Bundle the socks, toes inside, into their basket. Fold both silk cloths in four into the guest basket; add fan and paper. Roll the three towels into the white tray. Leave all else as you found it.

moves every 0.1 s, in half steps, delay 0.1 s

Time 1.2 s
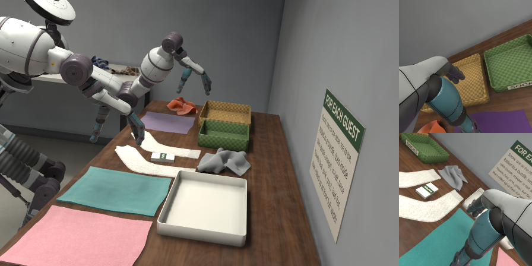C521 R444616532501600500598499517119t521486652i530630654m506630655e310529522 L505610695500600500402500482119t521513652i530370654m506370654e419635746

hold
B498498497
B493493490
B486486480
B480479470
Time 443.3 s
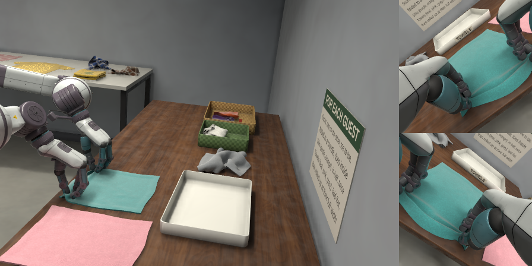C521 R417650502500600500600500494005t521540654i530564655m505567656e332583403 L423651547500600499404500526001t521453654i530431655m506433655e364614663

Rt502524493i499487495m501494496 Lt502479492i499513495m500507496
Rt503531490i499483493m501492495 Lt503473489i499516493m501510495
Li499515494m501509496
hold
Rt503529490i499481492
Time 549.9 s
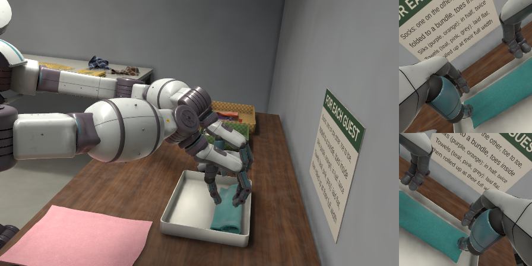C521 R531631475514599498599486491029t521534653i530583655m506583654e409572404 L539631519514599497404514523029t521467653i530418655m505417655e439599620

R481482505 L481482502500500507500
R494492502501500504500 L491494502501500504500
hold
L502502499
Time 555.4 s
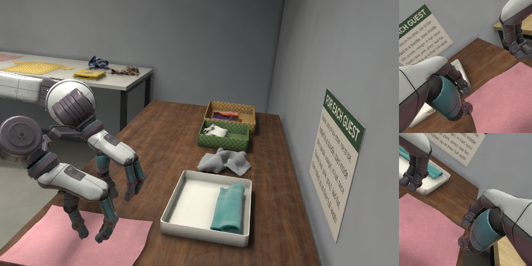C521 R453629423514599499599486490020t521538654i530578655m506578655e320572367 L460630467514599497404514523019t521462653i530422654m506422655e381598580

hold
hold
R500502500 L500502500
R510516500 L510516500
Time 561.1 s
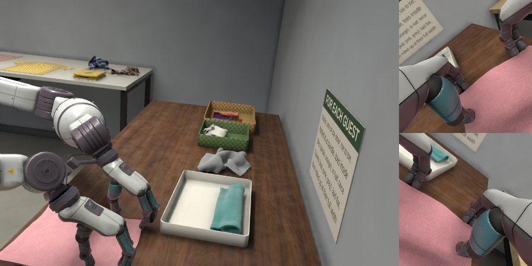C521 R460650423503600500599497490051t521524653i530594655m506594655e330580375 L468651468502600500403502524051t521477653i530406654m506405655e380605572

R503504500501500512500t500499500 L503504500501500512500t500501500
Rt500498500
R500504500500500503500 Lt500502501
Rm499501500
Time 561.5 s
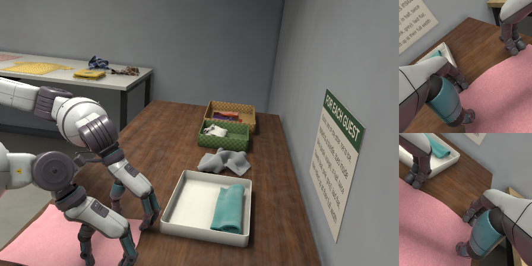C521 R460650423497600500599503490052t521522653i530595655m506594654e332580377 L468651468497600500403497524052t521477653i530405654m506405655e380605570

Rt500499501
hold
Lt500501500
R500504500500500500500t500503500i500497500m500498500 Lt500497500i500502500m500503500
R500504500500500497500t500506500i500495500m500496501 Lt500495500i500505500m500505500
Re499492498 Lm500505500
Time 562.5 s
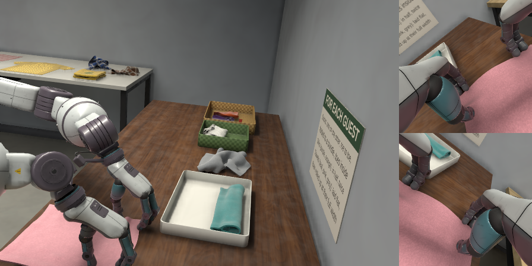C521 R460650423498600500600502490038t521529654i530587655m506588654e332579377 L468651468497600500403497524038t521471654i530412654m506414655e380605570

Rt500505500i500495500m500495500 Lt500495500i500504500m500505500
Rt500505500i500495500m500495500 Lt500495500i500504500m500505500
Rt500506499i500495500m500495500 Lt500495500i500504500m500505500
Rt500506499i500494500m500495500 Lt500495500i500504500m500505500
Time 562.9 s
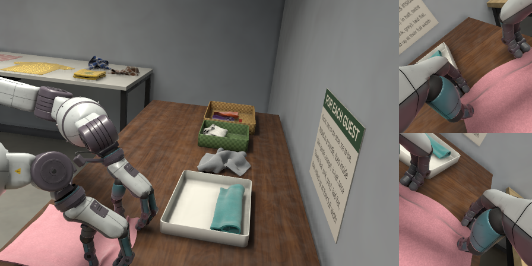C521 R460650423498600500600502490029t521533654i530582655m506582654e332579377 L468651468497600500403497524029t521467654i530416654m506419655e380605570

Rt500506500i500494500m500495500 Lt500494500i500504500m500505500
Ri500494500m500496500 Lt500494499i500505500m500505500
Rt500504500i500494500m500496500 Lt500494499i500505500m500505500
Rt500506499i500494499m500496500 Lt500494500i500505500m500505500
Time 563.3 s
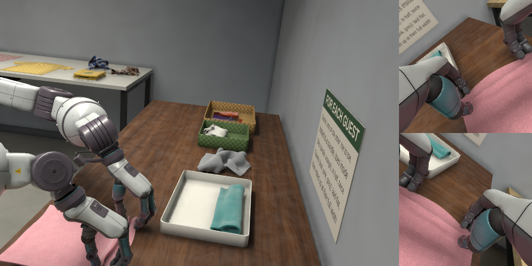C521 R460650423498600500600502490018t521538654i530575655m506577654e332579377 L468651468497600500403497524018t521461654i530421655m506425655e380605570

Rt500507499i500493499m500496500 Li500505500m500505500
Ri500493499m500496500 Lt500495500i500505500m500506500
Rt500506500i500495500m500496500 Lt500493500i500505500m500506500
Rt500505500i500495500m500496500 Lt500493499i500506500m500506500
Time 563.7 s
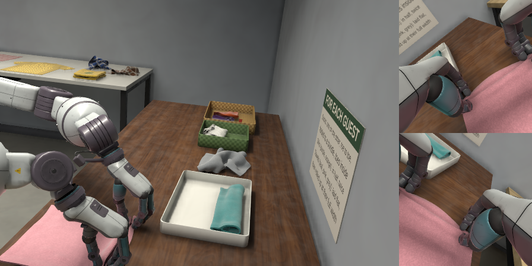C521 R460650423498600500600502490008t521542653i530569655m506572654e332579377 L468651468497600500403497524008t522457654i530427655m506431655e380605570

Rt500506500i500494500m500496501 Lt500492499i500506500m500506499
Rt500507499i500493499m500496500 Lt500497499i500506500m500507499
Rt500503499i500497499m500495500 Li500506500
Rm500495500 Li500507499m500502498
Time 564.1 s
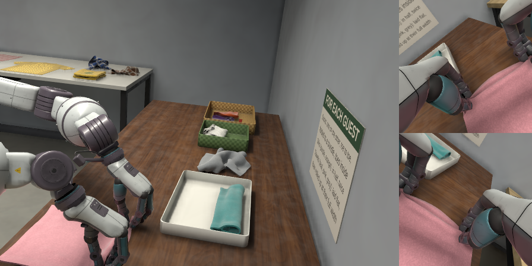C521 R460650423498600501600502490003t521544654i530566656m506567654e332578377 L468650468497600500403497524002t522456655i530433655m506435656e380605570

Rm500495500 Lt500492498i500503499m500503498
Rm500495500 Lt500487497i499505498m500505498
Rt501508498i499495498m500500499 Lt501482495i499508497m500507498
Rt501513496i499492497m500499498 Lt501481494i499510496m501508497
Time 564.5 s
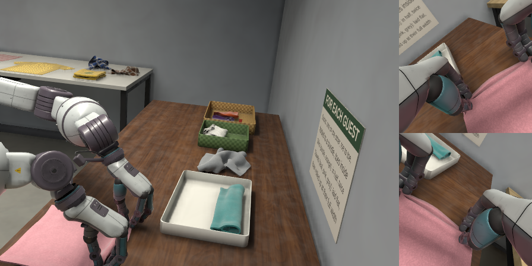C521 R460650423498600501600502490001t521543654i530566655m506562655e332578377 L468650468497600500403497524000t521456655i530434655m505436656e380605570

Rt502518495i499489496m500498498 Lt501481494
hold
hold
Rt502516495
Rt501510497i500497499m501502500 Lt501487496i500505498m500502498
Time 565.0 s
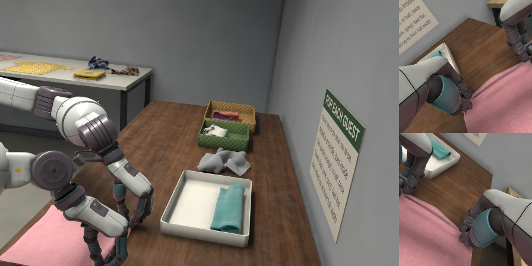C521 R460650423498600501600502490000t521545654i530564654m505564654e332578377 L468650468497600500403497524000t522455654i530435655m506436656e380605570

Rt501494499i500513501m500515501 Lt500504499i500487501m500487500
Rt500479500i500526501m500528501 Lt500520499i500478500m500470501
Rt500475500i500529500 Lt500524499i499476500m500476499
Rt500476499i500525498m500516499 Lt500525499i500479499m500486498
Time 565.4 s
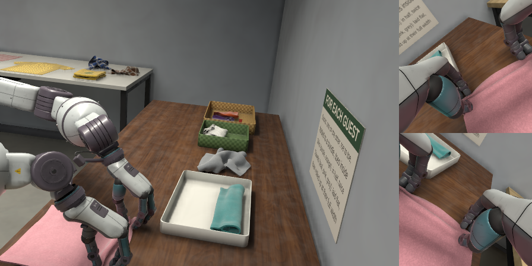C521 R460650423498600501600502490035t521530654i530585655m505587655e332579377 L468651468497600500403497524034t522469654i530416655m506414656e380605570

Rt500483499i500518498m500508500 Lt500518498m500489498
Rt501489499i500512499 L500502500t499512498m500493499
Ri500502500m500503500 Li500497500m500495500
Ri500495501 Lt499497501i500498500
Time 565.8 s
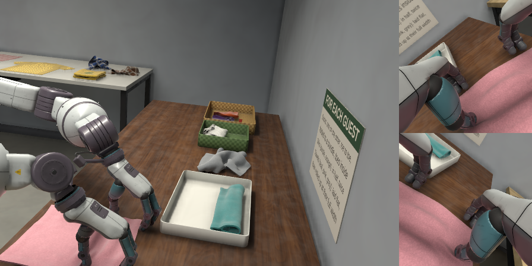C521 R460651423498600500600502490064t522514652i530602653m505594655e332579377 L468651468497600500403497524062t521487651i530405655m506404654e380605570

Rt500500499i500493501 Lt500493502m500501501
Rt500502500
Rt500504500i500497500 Lt500495501
Rt499505501i500498500 Lt500496500i500501500
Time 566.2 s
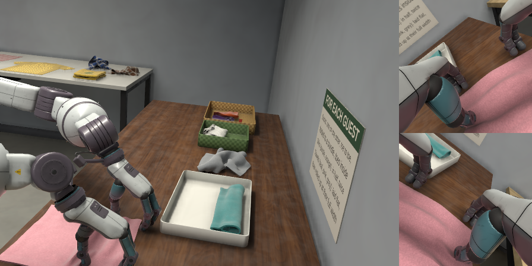C521 R460650423498600500600502490061t522514652i530596654m505595654e332579377 L468651468497600500403497524057t521481653i530403655m506405655e380605570

Rt499506501
Rt499505501
Rt500504501 Lt501498500i500501500m500500499
Rt500503500
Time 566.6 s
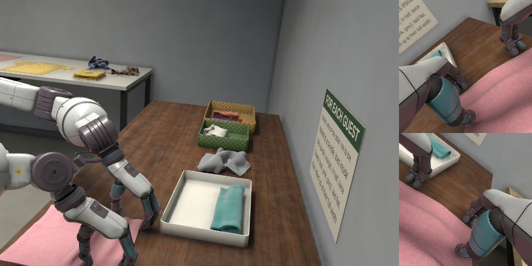C521 R460650423498600500600502490055t521520653i530595654m505595654e332579377 L468651468497600500403497524053t521478653i530404655m506405654e380605570

Rt500503500i500501500
hold
Lt501500500
Lm500500501
Lt500501500
hold
Rt501500500
hold
hold
Lm500500499
hold
hold
Rt500499500
Lt500501500m500500501
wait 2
R500498500t500496500i500502500m500502500 L500498500t500504500i500498500m500498500
R498496501t500493500i500504500m500504500 L497496500t500507499i500496500m500495499
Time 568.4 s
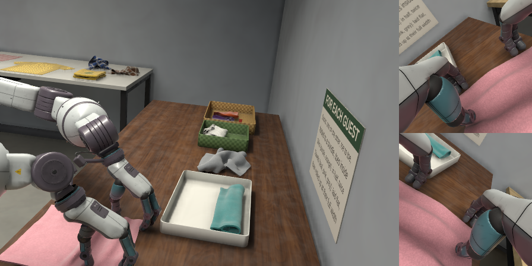C521 R460650423498600500600502490055t521521653i530596654m505596654e332579377 L468651468497600500403497524054t521479653i530405655m506405655e380605570

R497492500t500493500 L497492500t500507499i500496500
R497492500t500496500 L497492500t500503500m500497500
R497490500500500503500t500499500 L497490500
R498492501t500501500 L497492500t500498501e503490500
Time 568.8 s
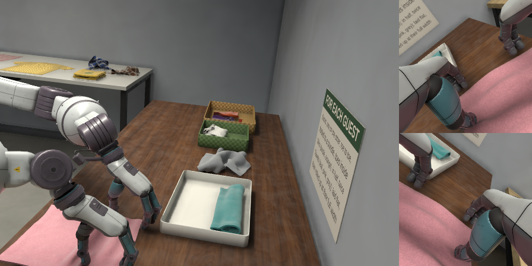C521 R460649423498600500600502490064t521515653i530599654m505599654e331578376 L467649468497600500403497524065t521485653i530401655m506400654e381604571

hold
Lt500499500
hold
L500500500
hold
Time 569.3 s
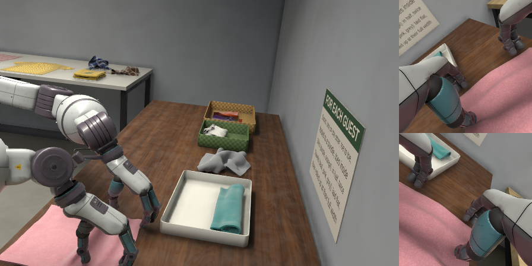C521 R460648423497600500599503490063t521516653i530599654m505599654e332578377 L467649468497600500403497524063t521484653i530401655m506400654e381603571

R497502500 L498502501
R497504500 L496504501501500502500
R497506500 L494506502
R498504501 L496506501
R498506501 L497506502
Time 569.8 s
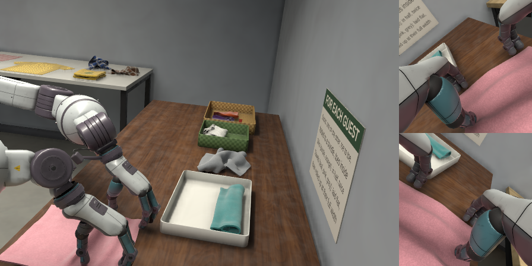C521 R459649423497600500599503490063t521516653i530599654m505599654e331578376 L466649468497600501403497524063t521484653i530401655m506400654e381603571

R498506501 L498506501
R500508500 L500508500
R500506500 L499508498
hold
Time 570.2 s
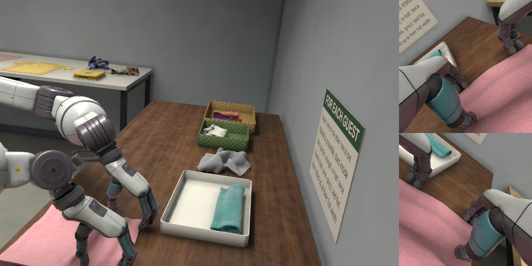C521 R459650423497600500599503490063t521516653i530599654m505599654e331579376 L466651468497600501403496524063t521484653i530401655m506400654e380604571

L500502500
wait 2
Rt500502500i500498500m500498500 Lt500498500i500502500m500502500
Rt500505500i500495500m500495500 Lt500495500i500505500m500505500
hold
Rt500505500i500495500m500495500 Lt500495500i500505500m500505500
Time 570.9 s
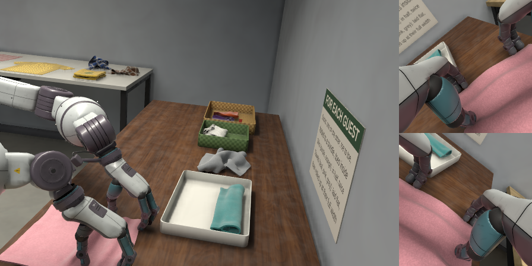C521 R459650423497600500599503490058t521518653i530596654m505596654e331579376 L466651468497600501403497524058t521481653i530403655m506403654e380604571

Rt500504500i500496500m500495500 Lt500496500i500505500m500505500
Rt500504500i500496500 Lt500496500i500505500m500505500
Rt500504500 Lt500496500
Rt500502500i500499500 Lt500498500m500501500
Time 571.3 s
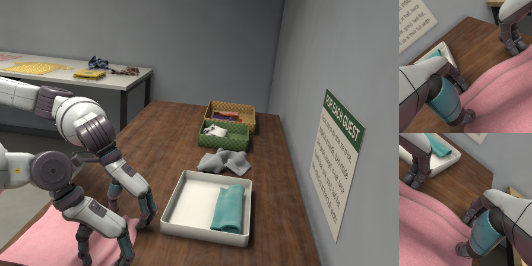C521 R459650423497600500599503490048t521523653i530591654m505591654e331579376 L466651468497600501403497524047t521476653i530409655m506409654e380604571

Rt501507499i500496500m500497500 Lt500493499i500505499m500502499
Rt501511498i500493499m500495499 Lt501488498i500508499m500504499
Rt501513498i500491499 Lt501488498i500508499m500505499
Rt500508499i500494499m500496499 Lt500493499
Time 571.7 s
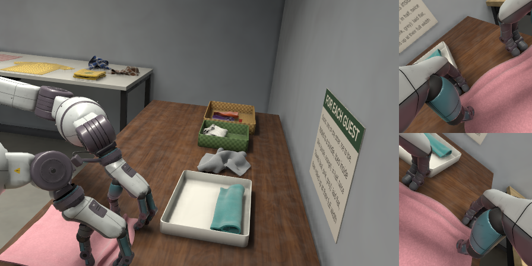C521 R459650423497600500599503490033t522532652i530585654m505586654e331579376 L466651468497600501403496524032t522467652i530416654m506413654e380604571

Rt500502500i500498500 Lt500499500m500503500
Rt499498501m500498501 Lt499502501i500500501
Rt499497501 Lt500503501m500501501
hold
Rm500498500 Lt500502501m500501501
Ri500500501
Rt500498501 Lm500502500
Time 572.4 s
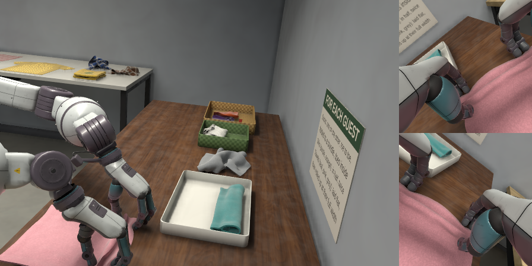C521 R459650423497600500599503490030t521533653i530583654m505582654e331579376 L466651468497600501403496524030t522467653i530417654m506417655e380604571

hold
Rt500499500 Li500501500
Rt500501500i500499500m500499500
R500502500501500502500
R502500499502500509500 L502500499502500509500
R504498499502500516500 L502498499502500516500
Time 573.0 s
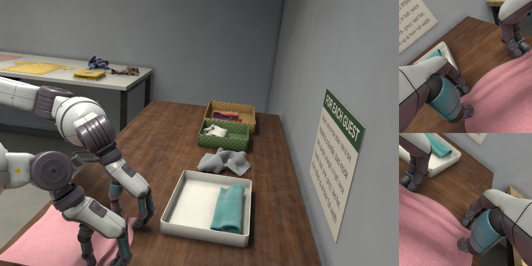C521 R459650423495600501599505490029t521533653i530582655m506581654e332579377 L466651468495600501403494524029t522467653i530418654m506418654e381604570

R504500499503500513500m500499500 L503498498503500513500
R502500499 Lm500501500
hold
hold
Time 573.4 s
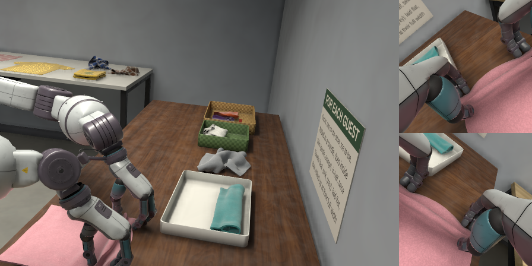C521 R459650423489599502599511491028t521533653i530582655m506581654e334579379 L466651468489599502403488523029t522468653i530419654m506418654e381603567

Ri500499500
Rt500503500i500498500m500499500 Lt500497500i500501500m500501500
Rt501512497i500492498m500496499 L501500502t501488497i500507498m500504498
Rt502523494i500485496m501492498 Lt502477494i500514496m500508498
Rt503529489i500481493m501489496 Lt503471490i500519494m500510497
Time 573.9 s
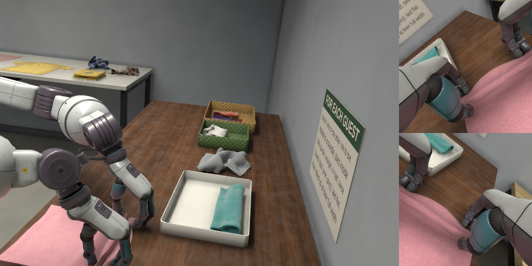C521 R459650423489599502599511491018t522539652i530577654m506578654e334579379 L466651468489599502403489523019t522461652i530422653m506421653e381603568

Rt502522492i500485495 Lt502478492m500508497
R503500500t502519493m500493498 L502500499t501483494i499513496m500507498
R507500500i499487495 L504500499t501483493
R507500500500500503500t502520493i499485495m500493499 L507502500500500503500t501482493i499514495m501506499
